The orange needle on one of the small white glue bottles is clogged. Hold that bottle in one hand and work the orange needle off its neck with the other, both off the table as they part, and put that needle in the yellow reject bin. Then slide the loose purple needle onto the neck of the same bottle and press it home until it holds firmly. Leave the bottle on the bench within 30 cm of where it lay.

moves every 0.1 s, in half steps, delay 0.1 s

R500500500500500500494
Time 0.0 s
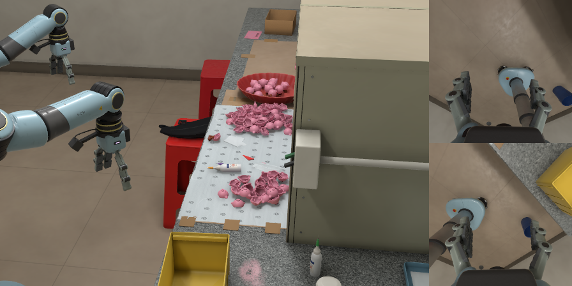C528 R432702581501600500561500421104e383637518 L359703748500600500562500421104e299671702

R510490506501502498500
R522476515502506493482
R541456525503510489500
R556440534504514485484
R565428538505516480500
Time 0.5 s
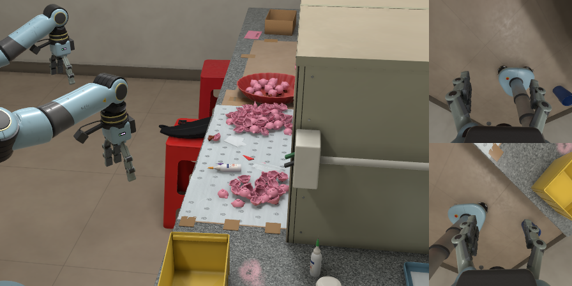C528 R440694586508600503556498417080e386639522 L359703748500600500562500421104e299671702

R564422536507518480483
R560416535509520479500
R557414531509520479483
R553412530510520481500
R550408529510520481487
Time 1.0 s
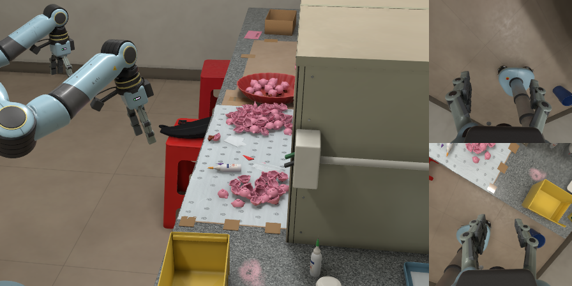C528 R455672595526596507540496408052e394640530 L359703748500600500562500421104e299671702

R546406528510520481500
R543404524512520481500
R544406526515522484500
R549410531517526486500
R558424543519528487500
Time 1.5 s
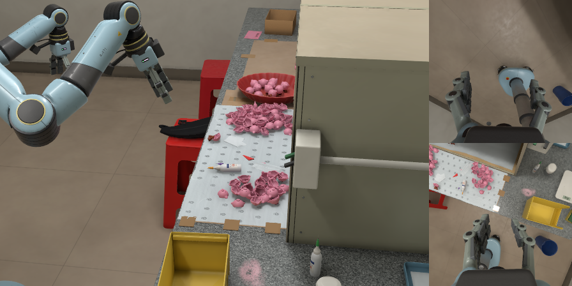C528 R467647602542590512520504402044e403640543 L359703747500600500562500421104e299671702

R566442558520526491500
R567464570519524495500
R561482580518520500500
R549492589513516501500
R536498598507510504500
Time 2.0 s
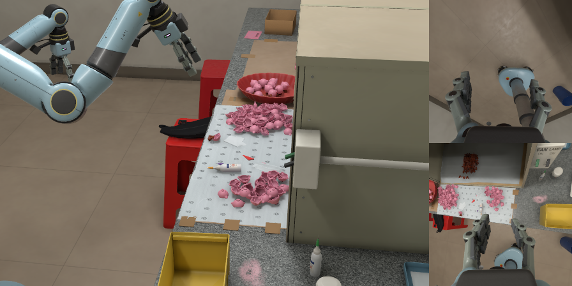C528 R483638620546587518501520402044e411643575 L359703748500600500562500421104e299671702

R528500604504506507500
R528502604502506508500
R529504602500506508500
R533506601498506511500
R529506600497504511500
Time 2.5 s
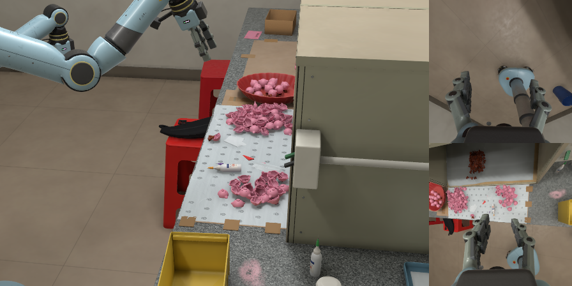C528 R492639647538591517493521402044e412632606 L359703748500600500562500421104e299671702

R521506602494500510500
R502504602489494507500
R483498601484490504500
R471494585484488502500
R469492565485488499500
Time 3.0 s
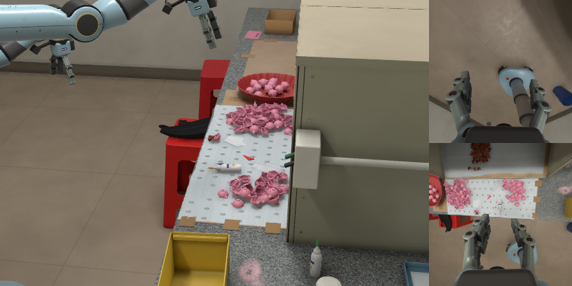C528 R492639673531595508497510401044e410607626 L359703748500600500562500421104e299671702

R478496538491492498500
R491498515496496499500 L500498498
hold
hold
hold
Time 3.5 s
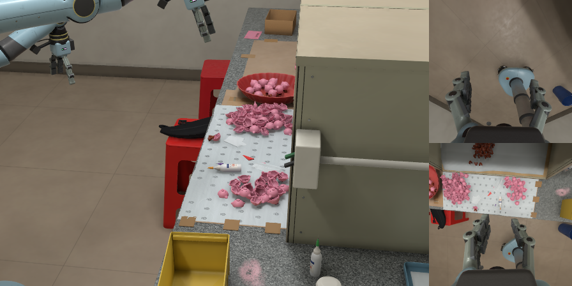C528 R489639678531595505500505400044e408601630 L359703748500600500562500421104e299671702

R498502500 L498500500
R498506500e500510500 L498506500e500506500
R500512500e500516500 L500512498e500514500
R500520500e502524500 L500520498e500522500
R500526500e502530500 L500526500e500528500
R500532498e502538500 L500532500e500534500
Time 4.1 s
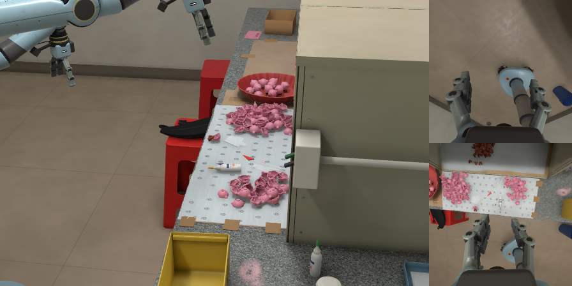C528 R489642678531595505501505400044e408606630 L359706748500600499562500421104e299676702

R500538498e502544500 L500538500e500540500
R500544500e502550500 L500544498e500544500
R500550500e500554500 L500550498e498546499
R498552500e500556500 L500552500e498546499
R498548500e502554500 L498548500e498544500
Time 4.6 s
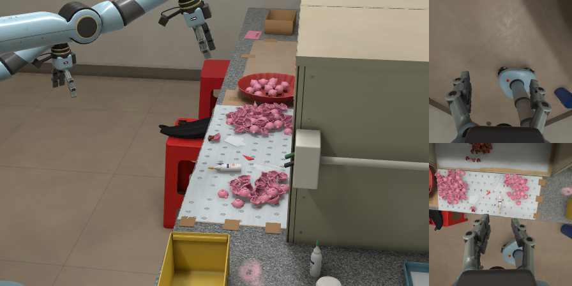C528 R489654678531595505500505400044e408619630 L359718747500600499562500421104e298687702

R500542500e502550500 L498542500e500544500
R500542498e502550500 L500542498e500544500
R500540498e502550500 L500540498e502544500
R500540500e502550501 L500540500e500544500
R498540500e502550501 L500542500e500544502
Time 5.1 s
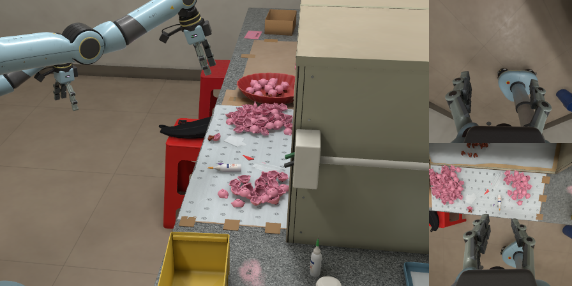C528 R489666678531595505501505400044e408633630 L359730747500600499562500421104e298699702

R498544500e502552501 L498544500e500544500
R500542500e502550501 L500542500e500544500
R500544498e502552501 L500546498e500544500
R500542498e502552501 L498546499e500544500
R500540498e502550501 L498548499499500502500e500544500
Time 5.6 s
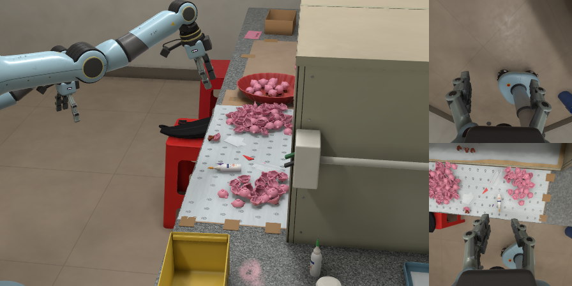C528 R489678678531595505501505400044e409647630 L359742747500600499562500421104e298711702

R498540500e502548501 L498546499e500544502
R498542500e502550501 L497548497e500544500
R500540500e502550501 L495548497499500502500e498544499
R500540498e504550501 L495550497e500544500
R500540498e504550501 L497550497e500544500
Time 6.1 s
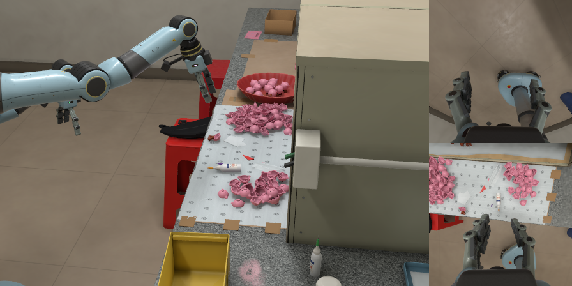C528 R489689678531595505501505400044e409660631 L358755747498600498562500421104e298722702

R500540500e504550501 L497550497498500500500e500544500
R500538500e505550503 L497548497499500502500e500544500
R498540500e505550503 L495550497499500502500e500546500
R498540499e505550503 L495550497499500502500e500546500
R500538498e505550503 L495550497499500502500e498546500
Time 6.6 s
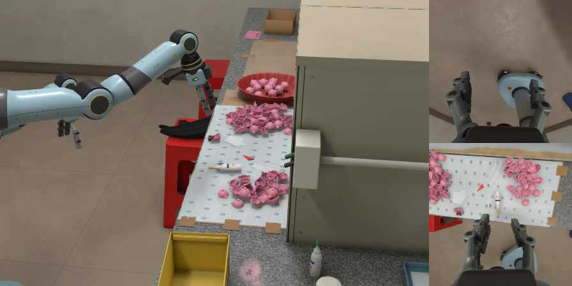C528 R489700678531595505500505400044e410674631 L357769746496600497562500421104e298734701

R500542500e505552503 L495554497499500502500e498546500
R500542500e505552503 L495554497499500502500e498546500
R498544500e505552503 L495556495499500502500e498546500
R498538499e505550503 L495552495499500502500e500546500
R500540498e505552503 L495554495497500503500e500546500
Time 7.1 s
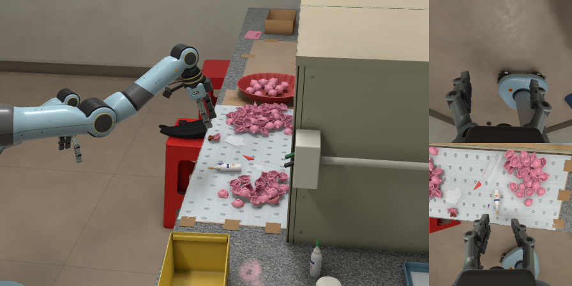C528 R489711678531595505500505400044e411688632 L356783745494600495562500421104e298746701

R500540500e505552503 L495554495e498546500
R500542500e505552503 L493554496499500502500e498546499
R498540499e505550503 L493554496499500502500e500546498
R500538498e507550502 L495552495497500503500e500544500
R500538500e507550502 L495554495497500503500e500546500
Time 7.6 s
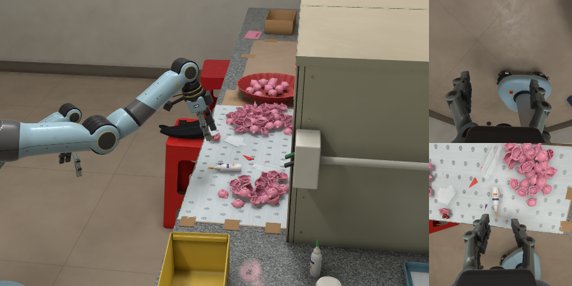C528 R489722678531595505500505400044e412702633 L354798744491599493562500421104e297758701

R500536500e507550504 L493554496497500503500e500548500
R498540499e507554504 L492558494497500505500e500550498
R500540498e507554502 L492558494e499550496
R500540498e507552504 L492558494497500503500e497548497
R500534500e507548504 L492554494497500503500e498546499
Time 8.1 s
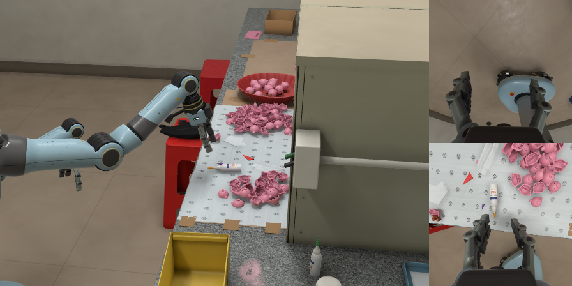C528 R489732678531595505500505400044e414717634 L353813743488599490562500421104e297771701

R498530500e507546504 L492546494e500546498
R498522500e507540504 L495536495499500502500e500540498
R500514500e505526503 L495526497e502528500
R500506500e504514501 L498516499499500502500e502514500
L498506499
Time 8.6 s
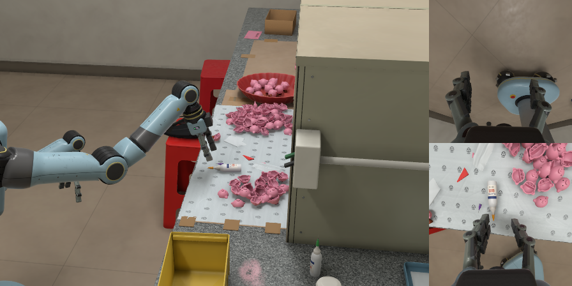C528 R489739678531595505501505400044e415725635 L351823742486598488562500421104e297780701

R498502499
hold
hold
hold
R512508507500500500495 L508498498497504495495
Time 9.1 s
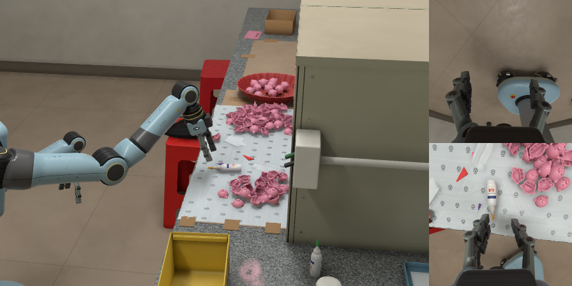C528 R489739678531595505500505400044e415725635 L351824742485598488562500421104e297780701

R527518516500500500492 L516492498491508488485
R543530524 L526486498485510481500
R550538527502502500500 L532480496482514476485
R542542521 L536476495479516474500
R530542511 L536472495479516474487
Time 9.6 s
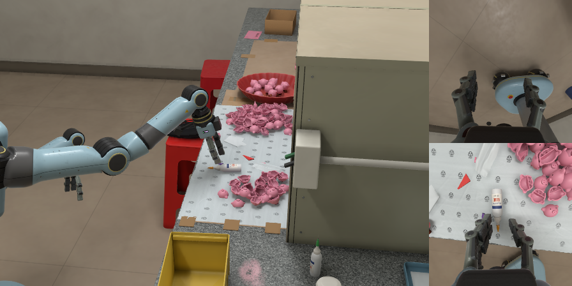C528 R498746683530595504499505400036e418713636 L357820741498597478553482417079e296779707

R520536505 L528472497482512478500
R513526503 L518478498487508482500
R506512501 L510486498493504489500
hold
R500500500
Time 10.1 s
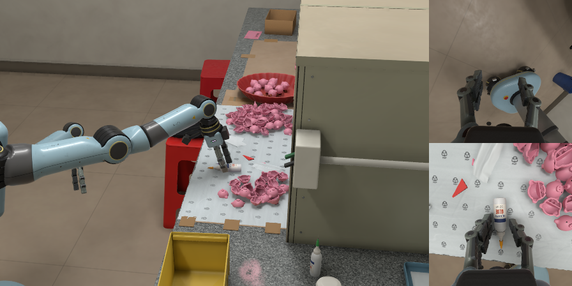C528 R502753684531595505499505400036e419709636 L363815740510594466542465416070e295777711

L498500500
hold
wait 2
R500502500
R500506502
R502508501
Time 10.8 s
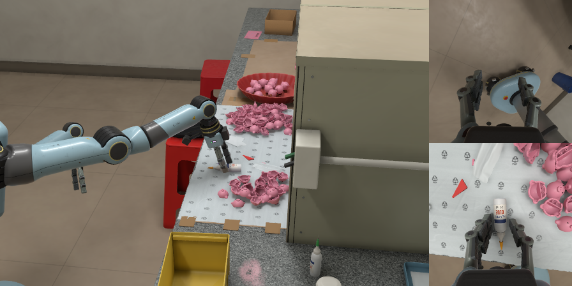C528 R502754684531595505500505400036e419708636 L363815740510594466542465416070e295777711

R502506500
R500506498
R500508500
R500508500
R500498498
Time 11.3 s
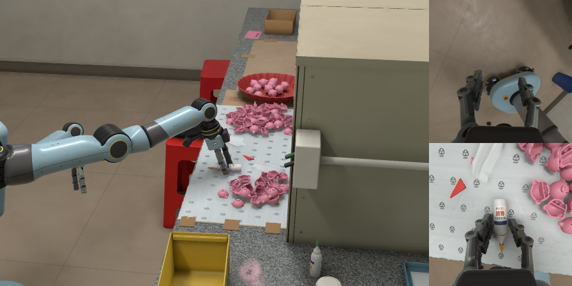C528 R502756685531595505500506400036e419707636 L363815740510594466542465416070e295777711

hold
hold
hold
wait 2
R498500500500500500464
hold
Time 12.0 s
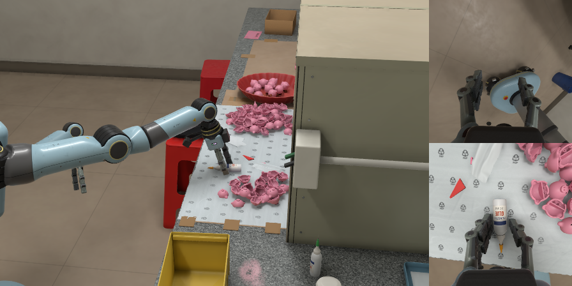C528 R502755684531595505500506400036e419708636 L363815740510594466542465416070e295777711

hold
hold
R500500500
hold
hold
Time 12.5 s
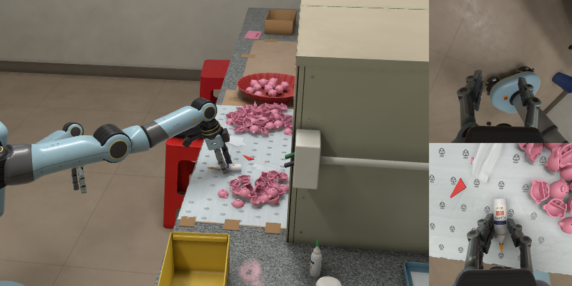C528 R502755685531595505499505400027e419707636 L363815740510594466542465416070e295777711

R500484500 L507494496495504495497
R497466503 L515486494491508488493
R488434509502500501500 L523474492485510481500
R477418516507502504500 L530466489480514478495
R469426524517506510500 L534458490477516475500
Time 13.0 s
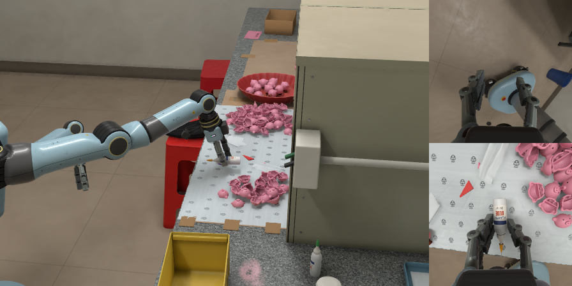C528 R500744687530595507499508400027e419704637 L367811739518588456530452417058e296776715

R464452531525510517500 L533456492477514473495
R461468534529510520500 L529452493479514472500
R457470535530510522500 L527446493479514472500
R452468532530506523500 L526440498478512470500
R446462530528504524500 L523436501478510470497
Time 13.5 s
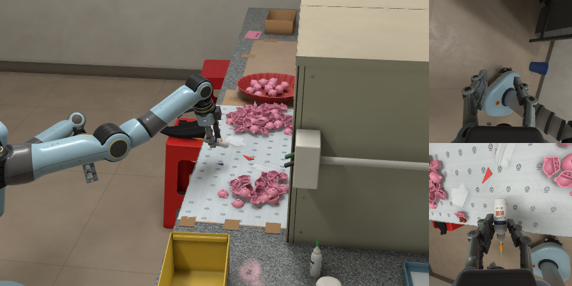C528 R489734695515594529488531406027e419707636 L375797737531571437505432427053e298772723

R439458527527500526500 L521434501476508471500
R437456528526498529500 L521434501474508471500
R437456528526498531500 L524434498474508471500
R439458529524500531500 L524434498473506474500
R439460529522500532500 L524434498472506476500
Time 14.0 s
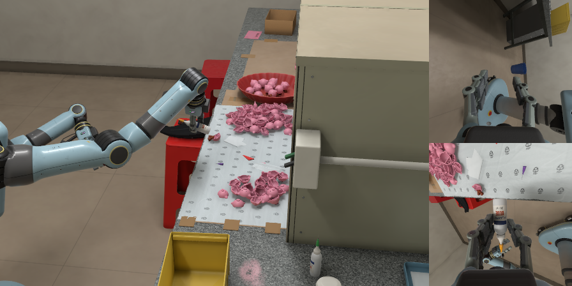C528 R473723703493586550478548415027e419711635 L382780737541545421481419444050e300767729

R440460531522498532500 L526434498472508476496
R442462533521498534500 L528434495470508478500
R444464532519498535500 L529436493469506481500
R446462530517496535500 L529438493469506481500
R445460526515496535500 L529438493467506481500
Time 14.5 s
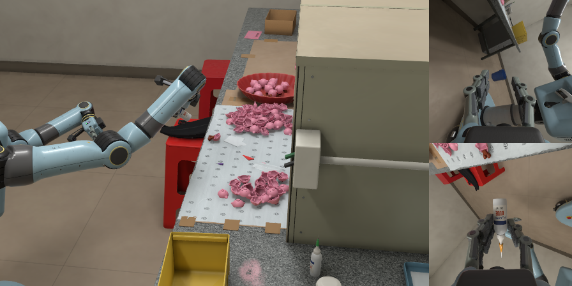C528 R458713711468571563464553423027e419711636 L389763736541513410461413470046e308761732

R446456523513494536500 L526436498467504483500
R446456523513494536500 L523434503467504483500
R446454523511492536500 L524432504467504481500
R445456526510490534500 L526432504467502481500
R445456526510490534500 L525432502469500481500
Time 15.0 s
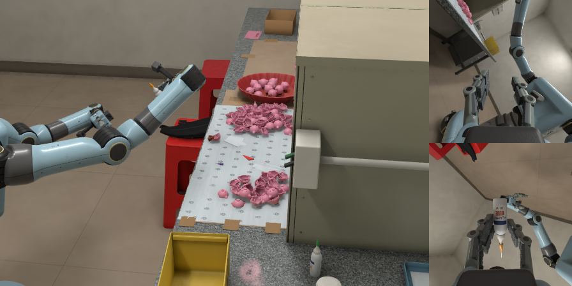C528 R444702718444550567453547425027e418709638 L396746736536479409446416498046e317754733

R443458528510490534500 L525432500469500481500
R443458528512488534500 L527432500468500479500
R441458529512488534500 L527432500468500479500
R443458528510488534500 L527430500468498479500
R447458525508486533500 L527430500468498479500
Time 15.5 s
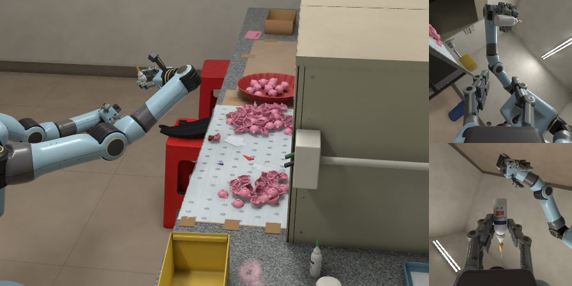C528 R429691726426523563447539424027e414708643 L403728736529448420432430521046e326749731

R450456523508486533500 L529434499468496479500
R453456520508486533500 L529434499469496481500
R464464513505488528500 L525436502467496481500
R475474508503492520500 L524438506467496481500
R486486503 L523442509465496484500
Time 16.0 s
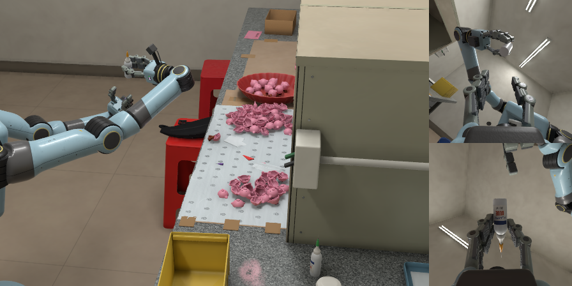C528 R418681730416499555448529420027e411706647 L410711737519422440420452537046e335743726

L523446509466496488500
L518458508471498491500
L512470505480498493500
L505484503489498497500
hold
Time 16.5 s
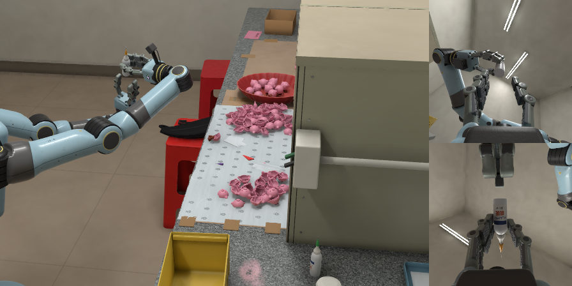C528 R418681731416498554447529420027e410706647 L414701739513410459416468544046e339741721

hold
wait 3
R498496499 L500498498
hold
hold
L498498499
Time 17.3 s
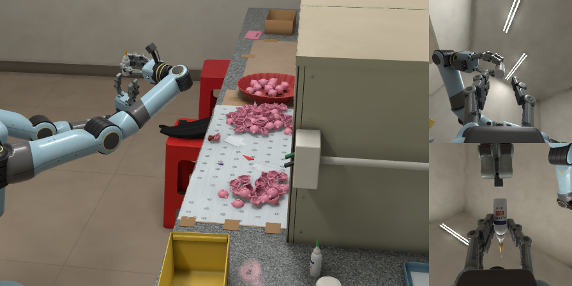C528 R418681730416498555447529420027e410706647 L414701739513410460416468544046e339741721

hold
L500494498
L505478486498500500500
L508460475
L508454473498498500500
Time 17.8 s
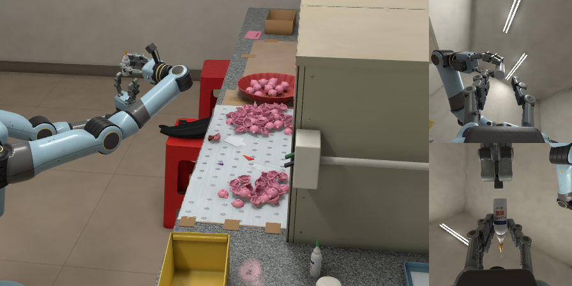C528 R418681731416498554447529420027e410706647 L415698737514409460416468544046e339744718

L507456480498498500500
L506464482498500500500
L504466485
L502480491
L500492498
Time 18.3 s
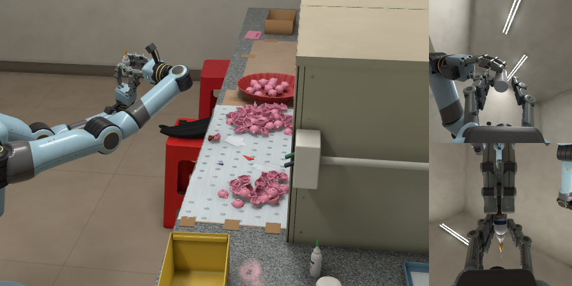C528 R418681730416498554447529420027e410706647 L417687732514409461416469544046e340745715

hold
L500498498500500500460
L500498498500500500460
L498500499500500500460
L498500500500500500464
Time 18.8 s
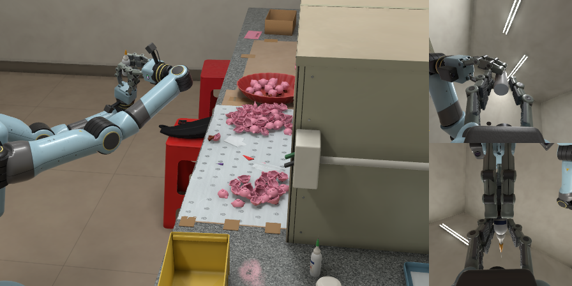C528 R418681730416499555447529420027e410706647 L417687732514409461416468544027e340745715

hold
hold
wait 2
R498498500500500502513 L500500498
R500496498
R502482493510498508500
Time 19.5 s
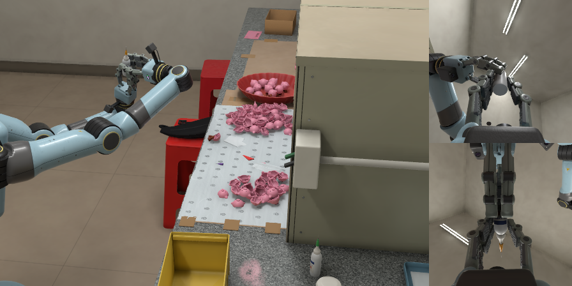C528 R418681731416498555447528420036e410707647 L417687732514409461416468544026e340745715

R504468485518494514500
R506462482521494520497
R506460482523494519486
R506460482523494519500
R504462483521494518500
